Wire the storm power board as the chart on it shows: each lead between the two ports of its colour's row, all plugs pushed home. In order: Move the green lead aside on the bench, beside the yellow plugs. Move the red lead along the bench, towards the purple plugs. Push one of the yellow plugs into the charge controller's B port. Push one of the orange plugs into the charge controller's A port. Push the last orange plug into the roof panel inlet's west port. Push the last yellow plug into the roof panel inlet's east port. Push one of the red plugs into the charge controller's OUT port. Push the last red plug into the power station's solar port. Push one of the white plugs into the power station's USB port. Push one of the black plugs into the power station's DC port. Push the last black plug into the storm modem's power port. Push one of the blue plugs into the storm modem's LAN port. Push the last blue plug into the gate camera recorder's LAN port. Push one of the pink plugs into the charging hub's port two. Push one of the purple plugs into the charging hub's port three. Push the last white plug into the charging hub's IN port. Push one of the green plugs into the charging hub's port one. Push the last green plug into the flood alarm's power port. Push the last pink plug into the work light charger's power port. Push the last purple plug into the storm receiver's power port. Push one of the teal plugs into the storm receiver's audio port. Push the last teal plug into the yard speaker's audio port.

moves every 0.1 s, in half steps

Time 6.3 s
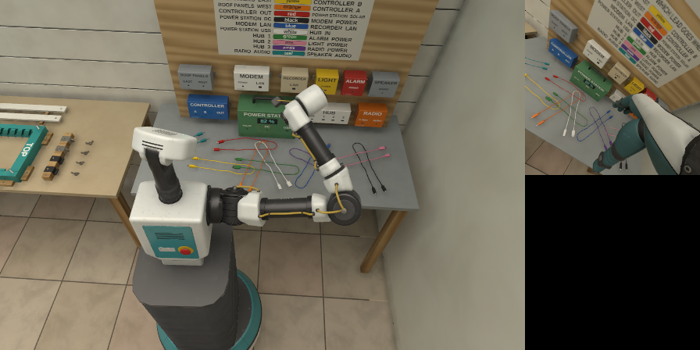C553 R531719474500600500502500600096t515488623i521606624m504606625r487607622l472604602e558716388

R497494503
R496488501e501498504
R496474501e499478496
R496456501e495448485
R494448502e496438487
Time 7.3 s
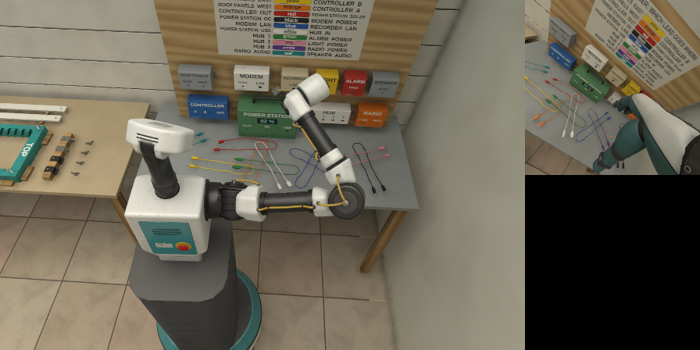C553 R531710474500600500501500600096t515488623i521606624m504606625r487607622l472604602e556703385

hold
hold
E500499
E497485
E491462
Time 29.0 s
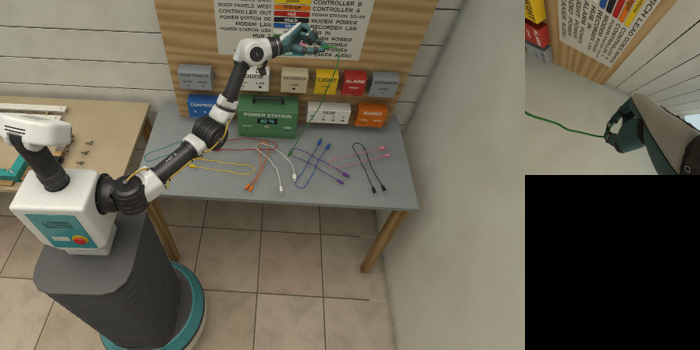C553 R546665505596509474528479594002t514535624i516558626m507545563r490543556l478541551e454723464

R497496495
hold
hold
hold
hold
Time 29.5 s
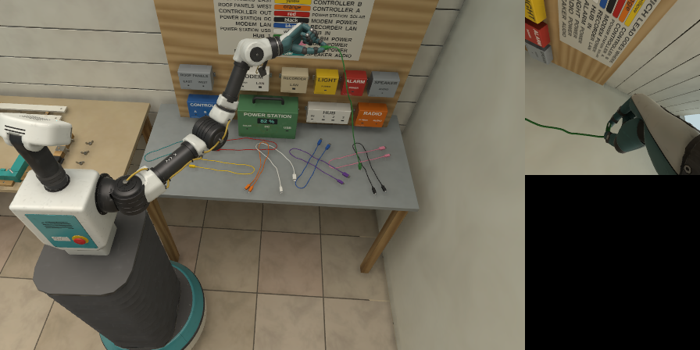C553 R546665504596509474528479594002t514535624i516558626m507545563r490543556l478541551e454723464

hold
hold
hold
hold
hold
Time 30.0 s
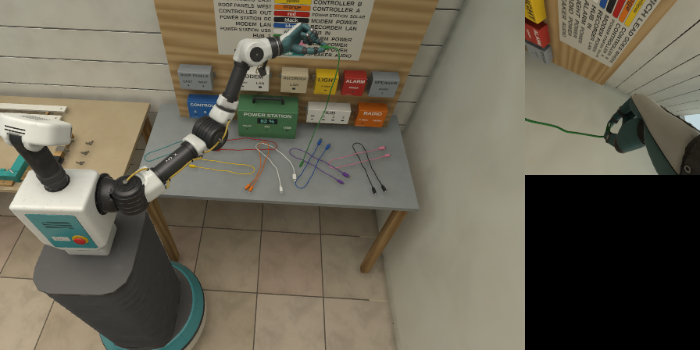C553 R546665504596509474528479594002t514535624i516558626m507545563r490543556l478541551e454723464

hold
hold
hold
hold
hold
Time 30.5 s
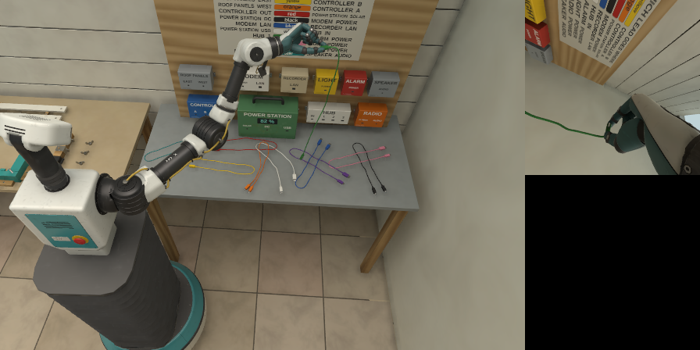C553 R546665504596509474528479594002t514535624i516558626m507545563r490543556l478541551e454723464

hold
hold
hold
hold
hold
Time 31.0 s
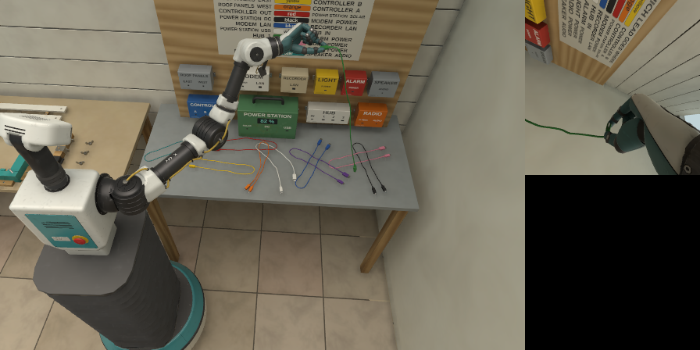C553 R546665504596509474528479594002t514535624i516558626m507545563r490543556l478541551e454723464

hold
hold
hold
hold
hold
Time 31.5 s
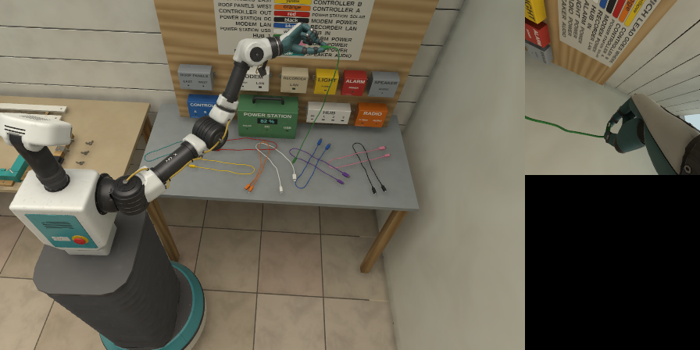C553 R546665504596509474528479594002t514535624i516558626m507545563r490543556l478541551e454723464

R472494495499502502500
R444494492497506503500
R416492489495510505500t502510497l501500500
R401494487493514506500t502512496i502489496
R390494482496514507500t502513496i502487496
